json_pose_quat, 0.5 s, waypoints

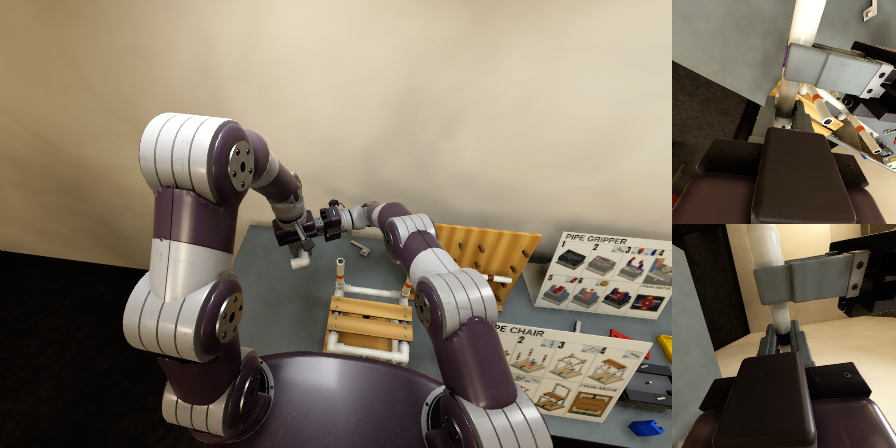R 463 178 376, -41 91 -1, -1 1 100, 20. L 403 152 375, -2 -8 -100, 42 -91 6, 27. Base. Camera 19 11 989, 62 8 -78, 13 -99 0
{"right": {"position": [0.463, 0.178, 0.376], "rotation": [0.147, 0.149, -0.695, -0.688], "gripper": 0.020}, "left": {"position": [0.403, 0.152, 0.375], "rotation": [0.038, 0.976, 0.215, -0.021], "gripper": 0.027}, "base": [0.000, 0.000, 0.000]}

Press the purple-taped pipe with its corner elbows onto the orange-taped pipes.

{"right": {"position": [0.462, 0.179, 0.376], "rotation": [0.147, 0.150, -0.695, -0.688], "gripper": 0.000}, "left": {"rotation": [0.038, 0.977, 0.211, -0.021], "gripper": 0.044}}
